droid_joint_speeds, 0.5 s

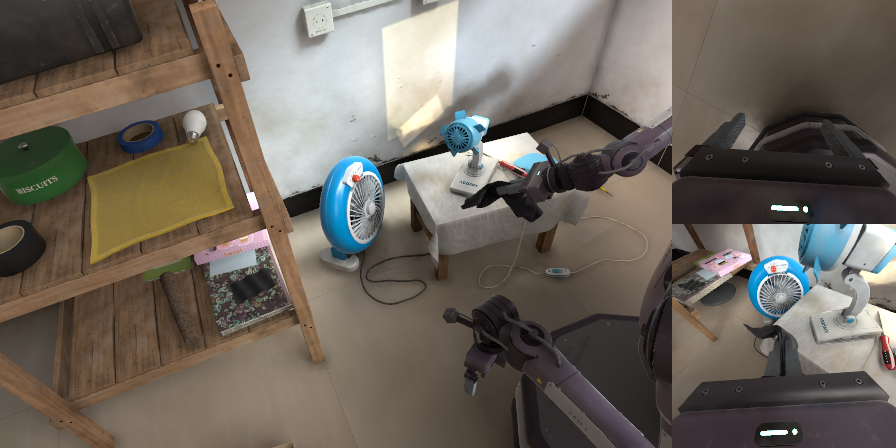R joints 62 78 -110 124 18 -39 -102, 495 -259 455, 82 9 -56, 11 -99 0, 4. L joints -20 8 -20 114 6 -92 16, 322 134 309, 0 0 -100, 0 -100 0, 110. Torso joints 309. Base. Camera 171 619 1285, 52 -47 -71, -75 -65 -13

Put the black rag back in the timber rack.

[-0.04, -0.45, 0.12, 0.04, 0.03, -0.54, 0.02, 0.99, 0.00, 0.00, 0.00, 0.00, 0.00, 0.00, 0.00, 0.00, 0.000, 0.000, 0.000, 0.000]
